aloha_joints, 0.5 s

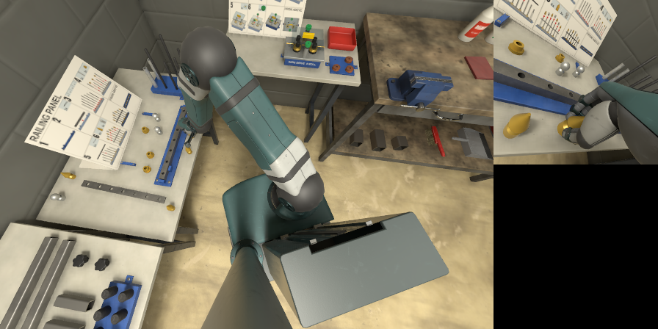R joints -32 46 118 -25 -3, 509 291 54, 8 1 -100, 83 56 7, 12, tips 15 32 124, 24 58 125, 6 59 125. Torso joints 648. Base. Camera -6 157 814, 35 -10 -93, -28 -96 0
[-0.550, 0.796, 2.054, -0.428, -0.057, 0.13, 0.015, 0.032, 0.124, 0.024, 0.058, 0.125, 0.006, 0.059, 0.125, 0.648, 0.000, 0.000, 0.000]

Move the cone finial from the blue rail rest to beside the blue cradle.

[-0.546, 0.809, 2.048, -0.434, -0.062, 0.00, 0.016, 0.040, 0.122, 0.023, 0.053, 0.123, 0.006, 0.054, 0.123, 0.648, 0.000, 0.000, 0.000]
